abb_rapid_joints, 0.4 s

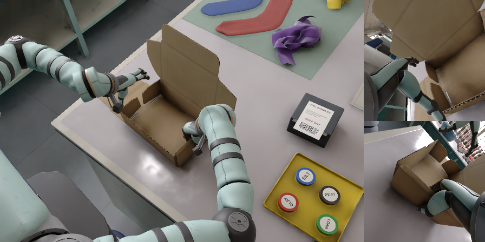R joints 70 44 -65 84 114 -73 -20, 509 -84 22, -1 -13 -99, 3 99 -13, 10, tips 11 27 103, 17 49 104, 2 51 104. L joints 62 50 -58 127 72 -123 130, 474 137 101, 12 3 -99, -98 -17 -13, 81, tips 13 31 89, 18 -110 90, 4 -111 91. Torso joints 250. Base. Camera 140 -480 924, 37 44 -82, 71 -70 -6
T_ROB_R: MoveAbsJ [69.6,43.5,-65.3,84.4,114.2,-72.8,-20.3], vmax, fine, tool0;
T_ROB_R: g_MoveTo 9.9;
T_ROB_R: Set_thumb [11.0,27.3,103.4];
T_ROB_R: Set_index [16.6,48.8,103.6];
T_ROB_R: Set_middle [2.4,50.8,104.0];
T_ROB_L: MoveAbsJ [62.4,50.3,-58.3,127.0,72.4,-123.5,130.3], vmax, fine, tool0;
T_ROB_L: g_MoveTo 80.6;
T_ROB_L: Set_thumb [12.9,30.5,89.4];
T_ROB_L: Set_index [17.6,-110.1,90.0];
T_ROB_L: Set_middle [3.6,-110.6,91.1];
Set_torso [250.1];
Set_base [0.0,0.0,0.0];

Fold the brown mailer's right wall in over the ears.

T_ROB_R: MoveAbsJ [69.7,43.5,-65.5,84.3,114.0,-72.9,-20.0], vmax, fine, tool0;
T_ROB_R: g_MoveTo 0.0;
T_ROB_R: Set_thumb [15.0,61.0,84.4];
T_ROB_R: Set_index [16.8,28.7,92.8];
T_ROB_R: Set_middle [3.7,37.9,98.6];
T_ROB_L: MoveAbsJ [54.0,53.9,-54.1,128.9,59.6,-105.5,125.4], vmax, fine, tool0;
T_ROB_L: Set_thumb [12.7,30.6,89.5];
T_ROB_L: Set_index [17.5,-110.6,89.6];
T_ROB_L: Set_middle [3.7,-110.9,91.1];
